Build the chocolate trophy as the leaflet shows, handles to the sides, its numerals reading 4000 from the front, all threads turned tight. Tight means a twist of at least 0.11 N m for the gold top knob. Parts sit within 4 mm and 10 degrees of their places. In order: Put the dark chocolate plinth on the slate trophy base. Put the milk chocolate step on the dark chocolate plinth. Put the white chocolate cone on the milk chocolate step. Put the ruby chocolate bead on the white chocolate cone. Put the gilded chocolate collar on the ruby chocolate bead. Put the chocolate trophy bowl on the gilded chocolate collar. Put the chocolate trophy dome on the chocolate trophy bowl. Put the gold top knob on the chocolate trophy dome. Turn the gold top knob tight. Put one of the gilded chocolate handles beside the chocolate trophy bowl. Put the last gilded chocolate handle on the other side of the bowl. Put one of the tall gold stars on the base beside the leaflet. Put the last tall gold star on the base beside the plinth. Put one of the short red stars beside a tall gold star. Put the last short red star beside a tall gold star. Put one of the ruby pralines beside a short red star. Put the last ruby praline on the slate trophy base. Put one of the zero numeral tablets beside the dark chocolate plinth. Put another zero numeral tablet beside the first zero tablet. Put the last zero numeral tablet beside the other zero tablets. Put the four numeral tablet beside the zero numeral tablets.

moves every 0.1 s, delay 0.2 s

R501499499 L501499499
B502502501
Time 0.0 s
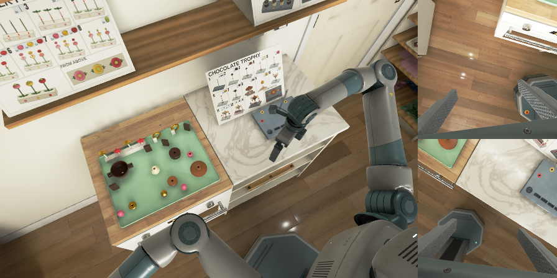C563 R575732361500600500564500577128e649677399 L424752220500600500564500577128e490687274

B508506502
B516511504
B524517506
B532523509
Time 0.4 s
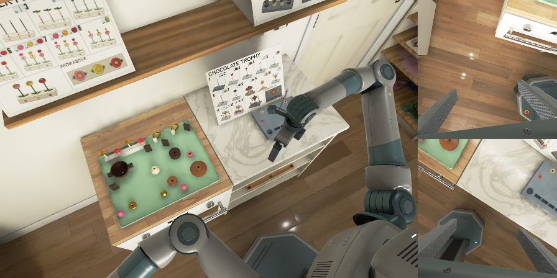C563 R573732361500600500563500577128e647677400 L423751220500600500563500577128e488687274

B538528510
B543531511
B547534513
B550537514
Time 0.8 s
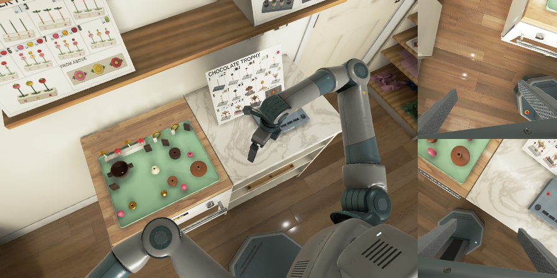C563 R550733361500600500561500579128e627677401 L404752216500600500561500579128e471687271

B551538514
B552538514
B551537514
B549536513
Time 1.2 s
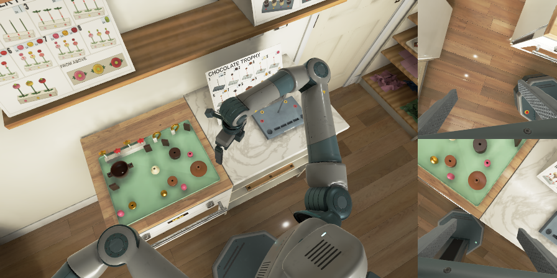C563 R518732359500600500558500582128e594677403 L379752208500600500558500582128e444687267

B546533512
B541530511
R502499499 B535526510
B528521508
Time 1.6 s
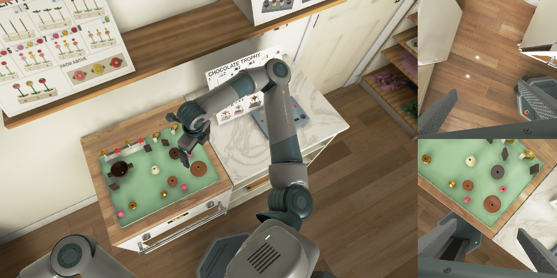C563 R488732356500600500555500584128e561677403 L354752200500600500555500584128e416687261

B521515506
L503498500 B513509504
B506504501
hold
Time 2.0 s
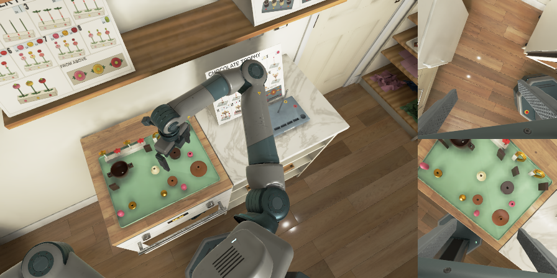C563 R471732353500600500553500585128e541677402 L341752194500600500553500585128e400687257

hold
hold
hold
hold
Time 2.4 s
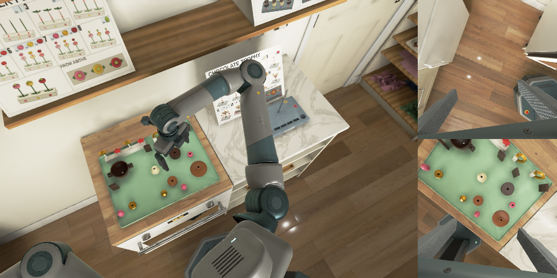C563 R471732354500600500553500585128e539677402 L341752195500600500553500585128e398687257

hold
hold
hold
R499507504500499501460
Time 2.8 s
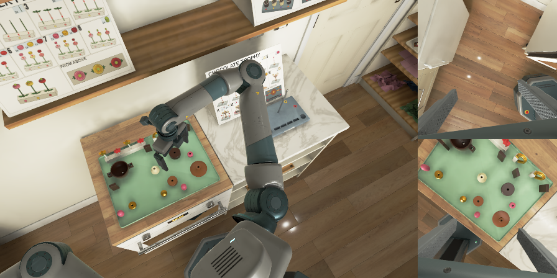C563 R470733354500600500553500585128e539677402 L340752195500600500553500585128e398687257

R495515510501498503460
R491525517501496507460
R488530522502494511484
R486535526503491515500
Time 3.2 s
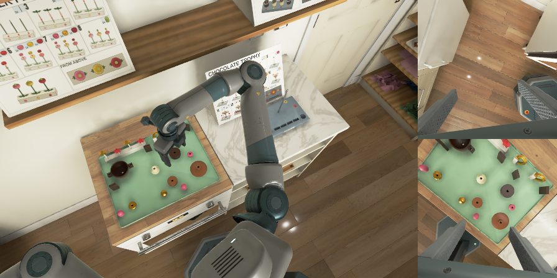C563 R469736356498600500551501586088e540679403 L340752195500600500553500585128e398687257

R484537528505490517500
R484539529506489518500e534531504
R483539528506489518500e537529503
R484540528506489518500e536527500
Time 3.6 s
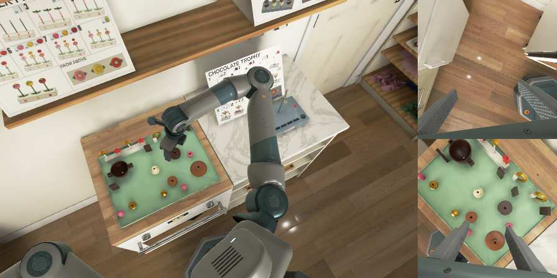C563 R464749365481598503542505591076e549689405 L340752195500600500553500585128e398687257

R485541527507490518500
R488542525508490518500
R491542522508490518500
R496543518508491516500
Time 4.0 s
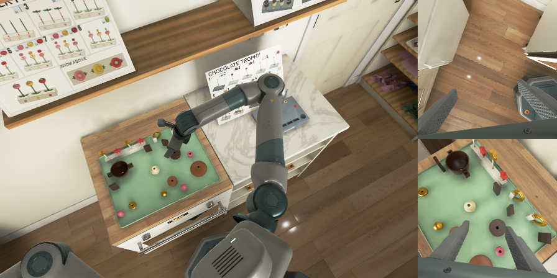C563 R458763376461592506528505596076e562699405 L340752195500600500553500585128e398687256

R500542513507493514500
R503537508
R504529505502498505500
R503517502
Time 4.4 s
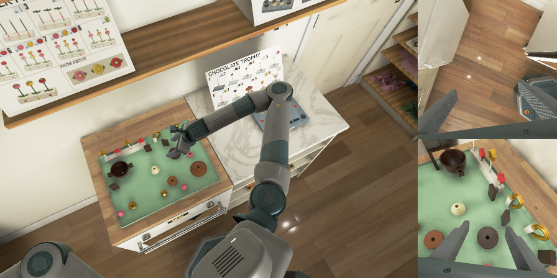C563 R457779382444582509518501598076e573708403 L340752195500600500553500585128e398687256

R502508500
R501501499
hold
hold
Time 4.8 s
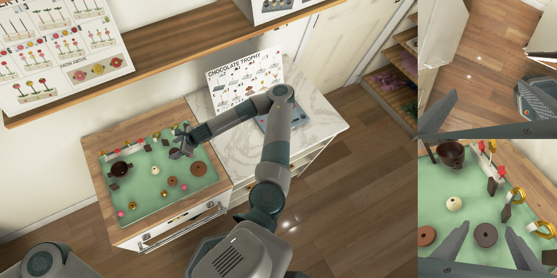C563 R458785383442581510517500599076e576711403 L340752195500600500553500585128e398687256

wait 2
R500498498
R500497498
hold
R500498498
hold
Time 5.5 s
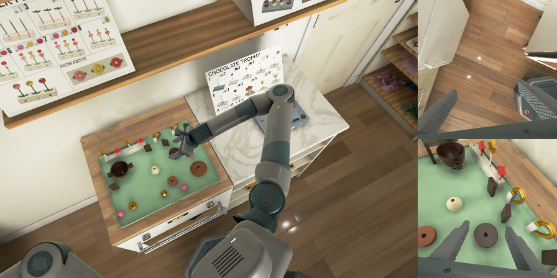C563 R458785383442581510517500599076e576711403 L340752195500600500553500585128e398687257

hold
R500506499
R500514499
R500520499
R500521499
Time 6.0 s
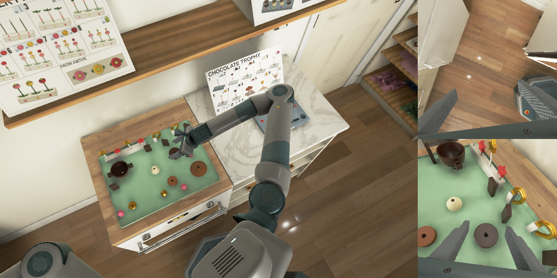C563 R458786383442581510517500599076e575711403 L340752195500600500553500585128e398687257

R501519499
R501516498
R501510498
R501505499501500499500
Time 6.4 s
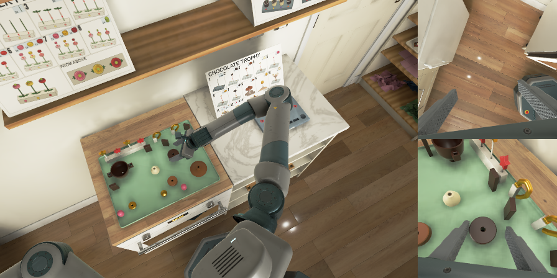C563 R457793383442581509517501599076e574714403 L340752195500600500553500585128e398687257

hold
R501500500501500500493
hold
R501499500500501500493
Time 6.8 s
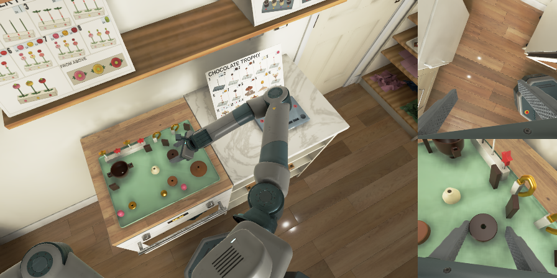C563 R457795383442581510517500599076e573715403 L340752195500600500553500585128e398687256

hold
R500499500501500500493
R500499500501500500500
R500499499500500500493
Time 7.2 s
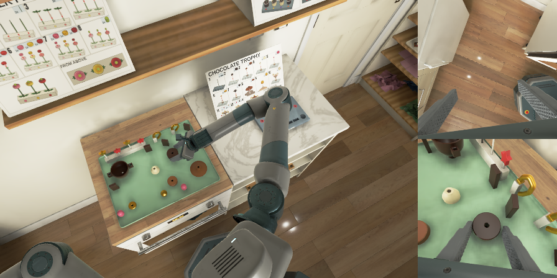C563 R458795383442581510517500599057e573715403 L340752195500600500553500585128e398687256

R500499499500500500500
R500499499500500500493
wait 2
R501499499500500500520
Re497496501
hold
